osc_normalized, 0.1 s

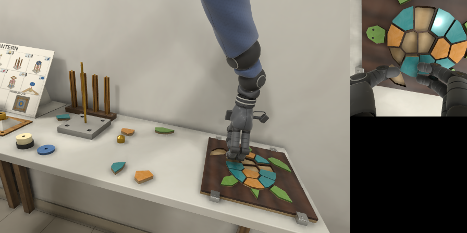R 478 -1006 41, 0 0 -100, -98 18 0, 36, tips 0 -31 159, 15 28 160, -15 29 160. Base. Camera -91 -711 409, 91 -13 -39, -9 -99 11

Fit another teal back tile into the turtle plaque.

[0.000, 0.000, 0.000, 0.000, 0.000, 0.000, 0.72, 0.000, 0.000, 0.000, 0.000, 0.000, 0.000, 0.000, 0.000, 0.000, 0.000, 0.000, 0.000]
